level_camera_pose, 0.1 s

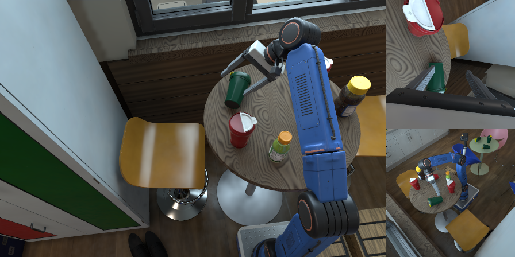R 106 736 628, -59 80 10, -73 -58 35, 100. Camera 1907, -6 86 51, 100 7 0
R526684407441580510427442535100

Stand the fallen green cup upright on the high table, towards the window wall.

R528685408444582510425444535100
